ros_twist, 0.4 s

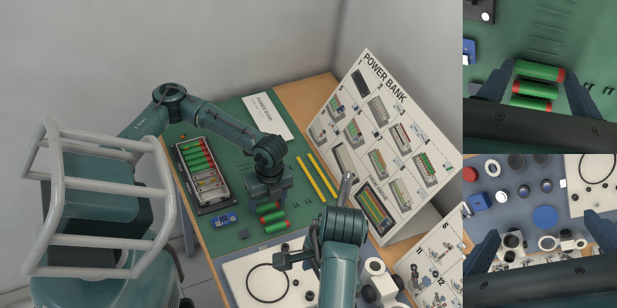R 376 -178 270, 0 0 -100, 0 100 0, 110. L 438 186 25, 0 0 -100, 100 0 0, 68. Base. Camera 85 -511 1125, 23 61 -76, 93 -36 -1

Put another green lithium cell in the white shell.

right_twist: {linear: {x: 0.000, y: 0.000, z: 0.000}, angular: {x: 0.00, y: 0.00, z: 0.00}}
right_gripper: {position: 0.110}
left_twist: {linear: {x: 0.000, y: 0.000, z: 0.012}, angular: {x: 0.00, y: 0.00, z: 0.00}}
left_gripper: {position: 0.055}
cmd_vel: {linear: {x: 0.000, y: 0.000}, angular: {z: 0.000}}
